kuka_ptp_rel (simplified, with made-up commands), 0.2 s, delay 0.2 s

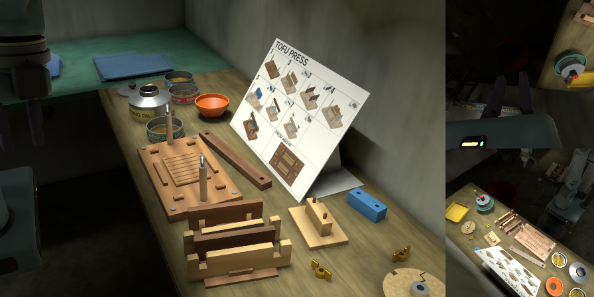R joints 23 4 -35 95 -34 93 -10, 260 -347 403, -8 -14 -99, 96 26 -12, 24. Torso joints 505. Camera 310 -851 669, 32 78 -54, 92 -38 0

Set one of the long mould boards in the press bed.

PTP_REL {A1 -0.96, A2 0.02, A3 -0.92, A4 0.03, A5 0.00, A6 -0.02, A7 21.70}
